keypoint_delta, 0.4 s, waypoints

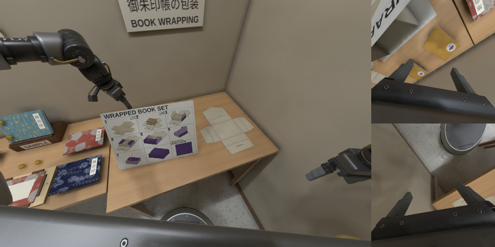R 465 416 128, 0 100 0, -100 0 7, 110. L -324 409 500, 6 97 25, -81 -9 58, 93. Camera 1463, 0 75 66, 100 0 0

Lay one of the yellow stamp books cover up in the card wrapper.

R500500500 L454527508555472551492499516
